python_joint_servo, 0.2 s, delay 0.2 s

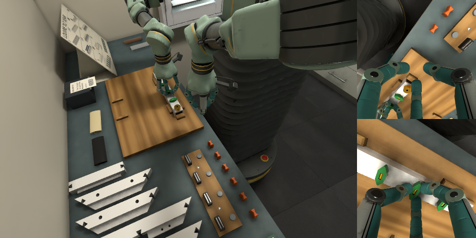R joints 82 23 -98 117 110 -101 40, 396 -53 824, 1 -1 -100, 5 100 -1, 15, tips 0 -16 147, 13 7 146, -14 7 146. L joints 115 36 -123 136 113 -75 1, 349 162 905, 0 0 -100, 39 92 0, 26, tips 0 21 147, 18 -11 147, -18 -11 146. Torso joints 325. Base. Camera 558 547 1368, -20 -61 -77, -91 40 -8
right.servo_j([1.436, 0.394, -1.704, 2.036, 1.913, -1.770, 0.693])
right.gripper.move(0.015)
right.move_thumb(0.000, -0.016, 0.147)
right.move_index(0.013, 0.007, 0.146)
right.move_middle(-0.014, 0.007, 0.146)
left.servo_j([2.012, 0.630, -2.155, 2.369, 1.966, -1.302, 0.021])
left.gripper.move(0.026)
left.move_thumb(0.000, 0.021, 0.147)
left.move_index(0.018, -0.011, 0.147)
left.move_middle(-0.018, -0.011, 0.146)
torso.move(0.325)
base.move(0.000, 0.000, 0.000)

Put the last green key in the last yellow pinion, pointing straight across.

right.gripper.move(0.022)
right.move_thumb(0.000, -0.020, 0.147)
right.move_index(0.017, 0.009, 0.147)
right.move_middle(-0.017, 0.009, 0.146)
left.move_middle(-0.018, -0.011, 0.147)
